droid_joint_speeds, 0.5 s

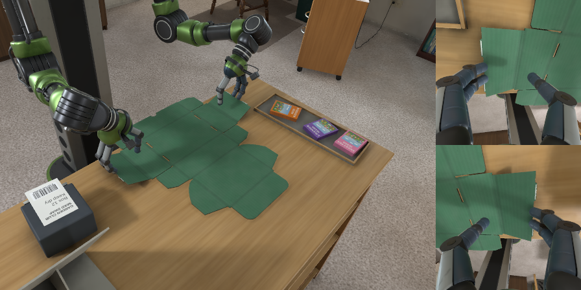R joints 12 13 98 52 -112 99, 530 -213 52, 0 13 -99, 0 -99 -13, 68, tips 0 -42 145, 12 43 147, -12 43 147. L joints 12 14 98 52 -113 99, 531 212 52, 0 -14 -99, 0 -99 14, 67, tips 0 42 146, 12 -42 147, -12 -42 147. Torso joints 628. Base. Camera 1124 -571 746, -45 57 -68, 73 68 9

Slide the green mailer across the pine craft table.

[-0.31, 0.03, 0.14, -0.44, -0.02, 0.19, 0.61, 0.000, 0.000, 0.000, 0.000, -0.002, -0.001, 0.000, -0.002, -0.001, -0.31, 0.02, 0.15, -0.45, -0.01, 0.18, 0.61, 0.000, 0.000, 0.000, 0.000, 0.002, 0.000, 0.000, 0.002, 0.000, -0.001, 0.000, 0.000, 0.000]
